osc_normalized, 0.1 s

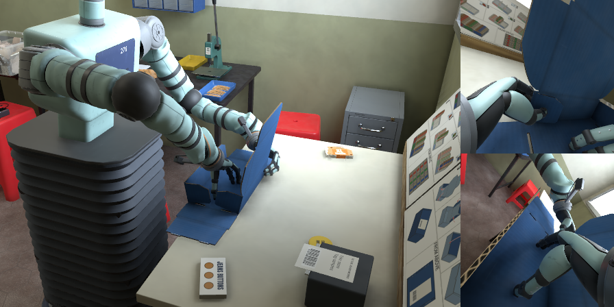R 436 -16 793, 16 0 -99, 22 98 3, 81, tips 14 -10 102, 17 83 106, 3 90 105. L 515 81 815, 2 -93 -37, -100 -2 -1, 5, tips 13 -31 103, 18 -47 103, 3 -49 103. Base. Camera 802 -1000 1462, -30 83 -47, 94 35 2

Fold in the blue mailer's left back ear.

[0.000, 0.000, 0.000, 0.000, 0.000, 0.000, -0.68, 0.000, 0.000, 0.000, 0.000, 0.000, 0.000, 0.000, 0.000, 0.000, 0.000, 0.000, 0.000, 0.000, 0.000, 0.000, 1.00, -0.001, 0.012, 0.006, 0.000, 0.000, 0.000, 0.000, 0.000, 0.000, 0.000, 0.000, 0.000]
